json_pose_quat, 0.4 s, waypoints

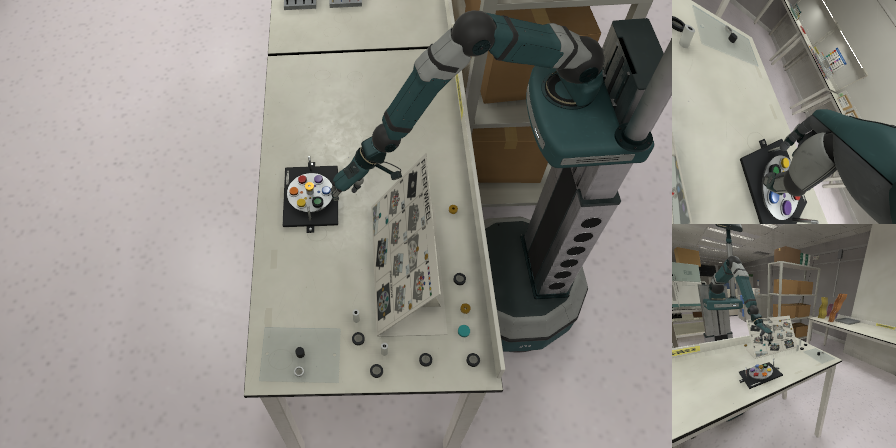R 664 129 1049, 10 -17 -98, 90 43 2, 25, tips 15 19 124, 15 75 126, 6 44 74. Base. Camera 649 1154 2565, 3 -52 -85, -100 4 -6
{"arm": {"position": [0.664, 0.129, 1.049], "rotation": [0.088, 0.531, 0.842, -0.043], "gripper": 0.025, "thumb": [0.015, 0.019, 0.124], "index": [0.015, 0.075, 0.126], "middle": [0.006, 0.044, 0.074]}, "base": [0.000, 0.000, 0.000]}

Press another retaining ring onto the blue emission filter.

{"arm": {"position": [0.593, 0.172, 1.112], "rotation": [0.102, 0.471, 0.875, -0.043], "gripper": 0.027, "index": [0.015, 0.075, 0.125]}}
